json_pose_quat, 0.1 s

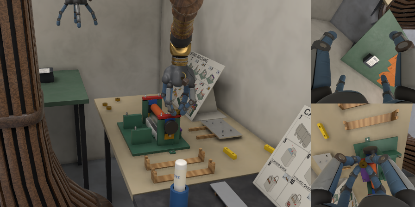R 487 -295 158, 0 -1 -100, -57 82 0, 28, tips 0 -24 178, 23 0 179, 0 24 179, -23 0 179. L 204 660 383, 0 0 -100, 0 -100 0, 195, tips 0 110 179, 110 0 179, 0 -110 179, -110 0 179. Base. Camera 51 -1338 605, 30 89 -35, 95 -31 2
{"right": {"position": [0.487, -0.295, 0.158], "rotation": [0.001, 0.298, -0.955, 0.003], "gripper": 0.028, "thumb": [0.000, -0.024, 0.178], "index": [0.023, 0.000, 0.179], "middle": [0.000, 0.024, 0.179], "ring": [-0.023, 0.000, 0.179]}, "left": {"position": [0.204, 0.660, 0.383], "rotation": [0.000, 1.000, 0.000, -0.001], "gripper": 0.195, "thumb": [0.000, 0.110, 0.179], "index": [0.110, 0.000, 0.179], "middle": [0.000, -0.110, 0.179], "ring": [-0.110, 0.000, 0.179]}, "base": [0.000, 0.000, 0.000]}

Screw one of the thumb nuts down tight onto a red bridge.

{"right": {"position": [0.487, -0.294, 0.157], "rotation": [0.002, 0.457, -0.889, 0.002], "gripper": 0.021, "thumb": [0.000, -0.020, 0.179], "index": [0.018, 0.000, 0.179], "middle": [0.000, 0.020, 0.179], "ring": [-0.018, 0.000, 0.179]}}
